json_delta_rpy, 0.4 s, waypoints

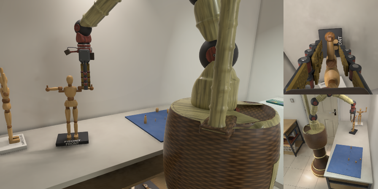R 669 28 1123, -1 -1 -100, -73 69 1, 34. Base. Camera -144 776 1341, 52 -82 -24, -84 -54 3

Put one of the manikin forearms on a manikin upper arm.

{"arm": {"position": {"x": -26.4, "y": -31.5, "z": 12.2}, "rotation": {"roll": -0.1, "pitch": -0.3, "yaw": 1.5}}, "base": {"forward": -0.1, "left": -0.2, "turn_left": 0.0}}
